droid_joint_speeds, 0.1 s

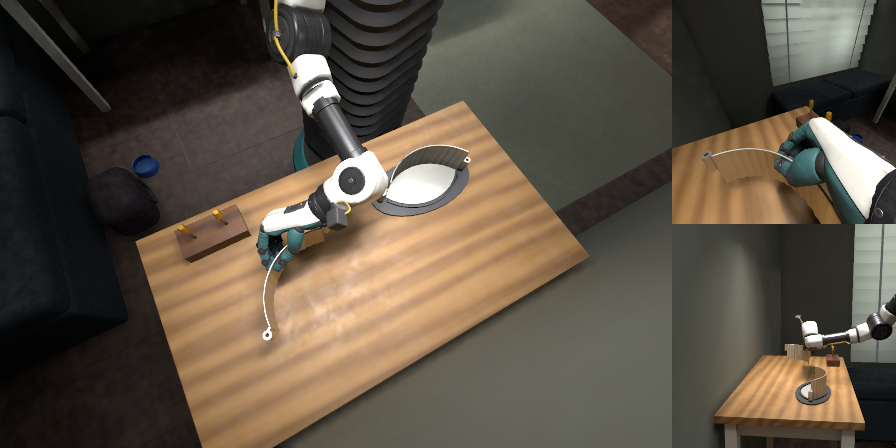R joints 15 30 62 -28 -88 153, 375 -646 102, 31 -59 -75, -84 -54 8, 0, tips 16 43 123, 20 55 125, 3 51 125, -12 47 121, -28 51 109. Torso joints 432. Base. Camera 545 -677 693, -24 27 -93, 68 73 3

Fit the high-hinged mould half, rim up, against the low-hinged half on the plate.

[-0.02, 0.02, 0.02, 0.02, -0.01, -0.01, 1.00, 0.000, 0.000, 0.000, 0.000, 0.000, 0.000, 0.000, 0.000, 0.000, 0.000, 0.000, 0.000, 0.000, 0.000, 0.000, 0.000, 0.000, 0.000, 0.00]
